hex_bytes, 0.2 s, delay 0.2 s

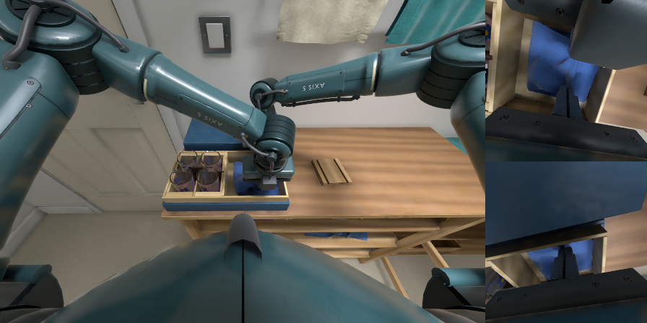R 55 381 333, 0 98 -21, 100 0 1, 2. L 56 381 256, 0 98 21, 100 0 2, 2. Base. Head 0 48. Camera 426, 0 74 67, 100 0 0

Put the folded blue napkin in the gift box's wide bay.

81181B820800800800FFF7FA80F81F800800800F99800800800800800
